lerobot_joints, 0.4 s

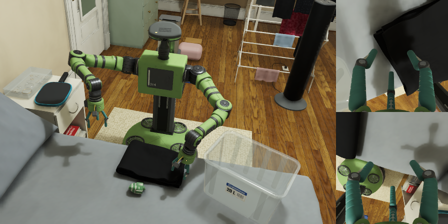R joints 120 61 -116 112 -80 78 -3, 461 -269 174, 13 5 -99, 77 -64 7, 89. L joints 79 39 -83 72 88 -80 -146, 579 217 50, 5 -16 -99, 4 -99 16, 76. Torso joints 375. Camera 1692 281 1222, -80 -11 -58, -18 98 6
{"right_j1.pos": 119.7, "right_j2.pos": 61.3, "right_j3.pos": -115.7, "right_j4.pos": 112.0, "right_j5.pos": -80.3, "right_j6.pos": 78.4, "right_j7.pos": -2.9, "right_grip.pos": 87, "left_j1.pos": 78.6, "left_j2.pos": 38.7, "left_j3.pos": -83.3, "left_j4.pos": 71.8, "left_j5.pos": 88.1, "left_j6.pos": -79.5, "left_j7.pos": -145.6, "left_grip.pos": 75, "t1.pos": 375.0}

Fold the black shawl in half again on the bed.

{"right_j1.pos": 119.7, "right_j2.pos": 61.3, "right_j3.pos": -115.8, "right_j4.pos": 112.1, "right_j5.pos": -80.5, "right_j6.pos": 78.3, "right_j7.pos": -2.8, "right_grip.pos": 87, "left_j1.pos": 76.8, "left_j2.pos": 39.1, "left_j3.pos": -84.7, "left_j4.pos": 72.1, "left_j5.pos": 88.2, "left_j6.pos": -76.2, "left_j7.pos": -146.0, "left_grip.pos": 63, "t1.pos": 375.9}
